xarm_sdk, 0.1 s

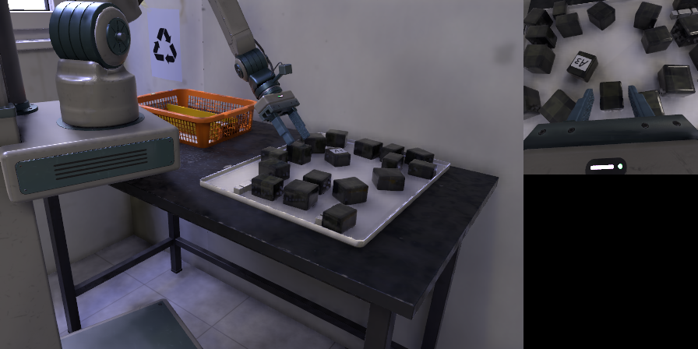R 502 -86 68, 17 -68 -71, -97 -24 0, 55. Base. Camera -158 -853 379, 54 75 -38, 82 -58 3
arm.set_servo_cartesian([502.4, -86.5, 67.5, -179.8, -44.9, -76.2])
arm.set_gripper_position(428)
base.move(0.0, 0.0, 0.0)

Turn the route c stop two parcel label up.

arm.set_servo_cartesian([502.6, -85.9, 39.7, -179.8, -44.9, -76.2])
base.move(-0.1, 0.0, 0.0)
